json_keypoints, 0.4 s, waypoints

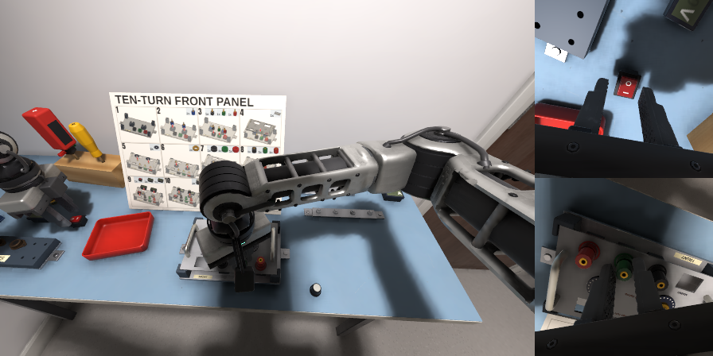R 289 54 65, 1 0 -100, -50 86 0, 20. L 403 492 47, 0 0 -100, 98 20 0, 34. Base. Head 0 46. Camera 121 0 469, 70 0 -72, 0 -100 0
{"right": {"points": [287.7, 53.5, 185.5, 298.6, 36.3, 65.5, 278.5, 71.0, 65.4]}, "left": {"points": [403.2, 491.4, 166.9, 429.6, 496.8, 46.9, 377.1, 486.3, 46.8]}, "base": [0.0, 0.0, 0.000], "head": [0.002, 0.798]}

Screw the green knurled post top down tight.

{"right": {"points": [287.6, 53.9, 185.5, 308.0, 52.4, 65.6, 268.1, 55.2, 65.4]}, "left": {"points": [403.2, 491.5, 166.9, 429.6, 496.8, 47.0, 377.1, 486.3, 46.9]}, "base": [-0.1, 0.0, 0.000]}
